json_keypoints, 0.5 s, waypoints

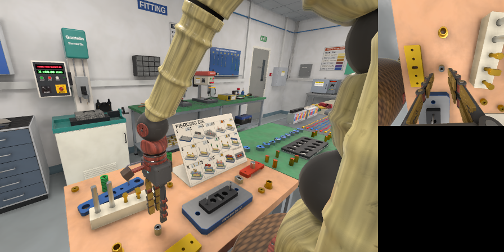R 373 207 88, 0 -2 -100, 98 17 0, 39. Base. Camera -44 337 496, 83 -47 -29, -49 -87 1
{"arm": {"points": [372.9, 209.2, 207.9, 344.4, 202.0, 87.9, 402.4, 212.3, 87.9]}, "base": [0.0, 0.0, 0.000]}

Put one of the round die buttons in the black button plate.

{"arm": {"points": [372.8, 213.0, 186.2, 343.6, 207.5, 66.2, 401.6, 218.1, 66.1]}, "base": [0.3, 0.1, 0.000]}
